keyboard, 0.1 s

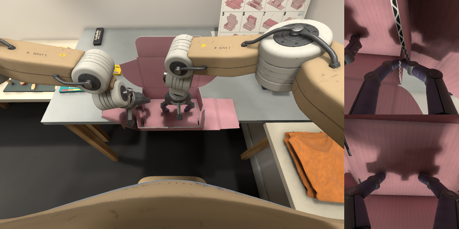R 20 545 337, 0 99 17, -100 0 -1, 60, tips 0 -38 146, 0 39 146. L -121 509 352, 12 85 51, -99 15 -1, 0, tips 0 6 145, 0 -6 146. Base. Head 0 60. Camera 564, 0 87 50, 100 0 0

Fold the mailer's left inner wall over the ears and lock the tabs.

R> r2 z14 thumb 0 -1 0
